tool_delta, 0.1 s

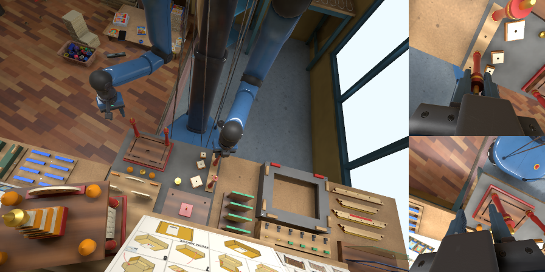R -291 822 500, -1 100 0, 92 1 39, 43. L 182 856 348, 0 100 0, -100 0 -4, 23. Base. Camera 1822, 11 89 45, 99 -13 0

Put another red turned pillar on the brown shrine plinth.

R500500500 L500507490500500498477 B500500500
